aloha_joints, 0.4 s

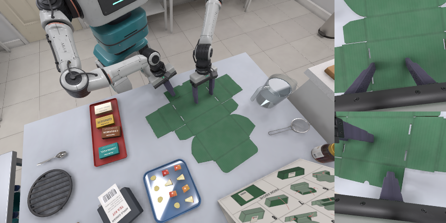R joints 71 24 -95 107 -127 70 101, 444 -5 783, 29 20 -94, -19 -95 -26, 0. L joints 92 19 -120 79 -96 52 54, 574 103 777, 26 -5 -96, -19 -98 0, 89. Torso joints 340. Base. Camera 800 -338 1496, -36 29 -88, 68 73 -4
[1.612, 0.340, -2.101, 1.386, -1.669, 0.901, 0.944, 0.70, 1.238, 0.421, -1.659, 1.863, -2.215, 1.228, 1.771, 0.00, 0.340, 0.000, 0.000, 0.000]

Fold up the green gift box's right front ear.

[1.592, 0.328, -2.109, 1.368, -1.675, 0.891, 0.945, 0.70, 1.283, 0.401, -1.628, 1.798, -2.154, 1.258, 1.719, 0.00, 0.339, 0.000, 0.000, 0.000]
